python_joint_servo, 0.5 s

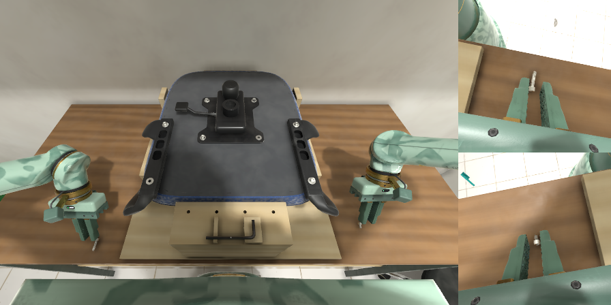R joints 90 63 -124 99 128 -94 57, 291 -387 847, -55 0 -84, -4 100 2, 16. L joints 63 70 -94 108 -124 105 3, 248 376 842, -55 0 -83, 2 100 -1, 16. Torso joints 360. Base. Head 0 54. Camera 132 0 1387, 58 0 -81, 0 -100 0
right.servo_j([1.566, 1.102, -2.168, 1.728, 2.242, -1.640, 0.992])
right.gripper.move(0.016)
left.servo_j([1.097, 1.230, -1.639, 1.880, -2.169, 1.836, 0.046])
left.gripper.move(0.016)
torso.move(0.360)
base.move(0.000, 0.000, 0.000)
head.move(0.001, 0.948)

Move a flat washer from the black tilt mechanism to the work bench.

right.servo_j([1.869, 1.292, -2.041, 1.987, 2.422, -1.979, 0.849])
left.servo_j([1.309, 1.448, -1.551, 2.175, -2.184, 2.005, -0.377])
